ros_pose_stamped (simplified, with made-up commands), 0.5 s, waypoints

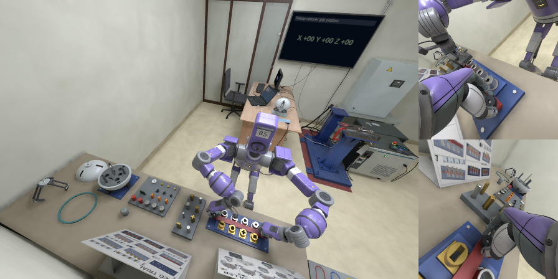R 527 -157 49, 0 0 -100, 21 -98 0, 24, tips 13 26 125, 25 65 125, 6 65 125, -10 43 55. L 532 152 51, 1 0 -100, 32 95 0, 25, tips 18 -25 125, 24 -65 126, 7 -65 125, -10 -42 56. Base. Camera 961 -102 1000, -75 -21 -63, -31 95 6
right_pose: {position: {x: 0.5274, y: -0.1568, z: 0.0492}, orientation: {x: 0.994, y: 0.106, z: 0.000, w: 0.001}}
right_gripper: {position: 0.0242}
right_thumb: {thumb_x: 0.0126, thumb_y: 0.0258, thumb_z: 0.1248}
right_index: {index_x: 0.0246, index_y: 0.0649, index_z: 0.1255}
right_middle: {middle_x: 0.0060, middle_y: 0.0652, middle_z: 0.1255}
right_ring: {ring_x: -0.0100, ring_y: 0.0434, ring_z: 0.0554}
left_pose: {position: {x: 0.5319, y: 0.1522, z: 0.0505}, orientation: {x: 0.160, y: 0.987, z: -0.002, w: 0.003}}
left_gripper: {position: 0.0247}
left_thumb: {thumb_x: 0.0177, thumb_y: -0.0253, thumb_z: 0.1250}
left_index: {index_x: 0.0242, index_y: -0.0649, index_z: 0.1258}
left_middle: {middle_x: 0.0065, middle_y: -0.0650, middle_z: 0.1253}
left_ring: {ring_x: -0.0103, ring_y: -0.0422, ring_z: 0.0562}
base: {forward: 0.0000, left: 0.0000, turn_left: 0.000}

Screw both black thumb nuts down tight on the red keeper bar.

right_pose: {position: {x: 0.5276, y: -0.1566, z: 0.0496}, orientation: {x: 0.833, y: 0.554, z: -0.001, w: -0.002}}
right_gripper: {position: 0.0353}
right_thumb: {thumb_x: 0.0135, thumb_y: 0.0206, thumb_z: 0.1248}
right_index: {index_x: 0.0244, index_y: 0.0714, index_z: 0.1253}
right_middle: {middle_x: 0.0061, middle_y: 0.0717, middle_z: 0.1254}
right_ring: {ring_x: -0.0100, ring_y: 0.0424, ring_z: 0.0604}
left_pose: {position: {x: 0.5308, y: 0.1520, z: 0.0495}, orientation: {x: -0.315, y: 0.949, z: 0.001, w: -0.002}}
left_gripper: {position: 0.0344}
left_thumb: {thumb_x: 0.0157, thumb_y: -0.0221, thumb_z: 0.1250}
left_index: {index_x: 0.0241, index_y: -0.0715, index_z: 0.1258}
left_middle: {middle_x: 0.0065, middle_y: -0.0708, middle_z: 0.1253}
left_ring: {ring_x: -0.0103, ring_y: -0.0410, ring_z: 0.0611}
base: {forward: -0.0001, left: -0.0002, turn_left: 0.000}
